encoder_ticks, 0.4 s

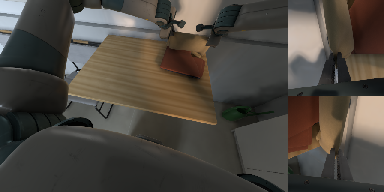R joints 116 27 -123 100 -126 63 3, 810 -184 179, 77 -14 -63, 63 -3 78, 7. L joints 109 24 -113 96 -127 49 -4, 817 46 176, 75 -21 -62, -63 3 -78, 8. Torso joints 592. Base. Camera 121 20 501, 49 15 -86, 30 -95 0
3368,2357,648,3186,613,2760,2084,7,3284,2322,765,3139,601,2609,2001,8,592,0,0,2048

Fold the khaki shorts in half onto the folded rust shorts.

3359,2365,646,3216,582,2773,2117,7,3277,2326,764,3172,561,2632,2042,5,592,0,0,2048
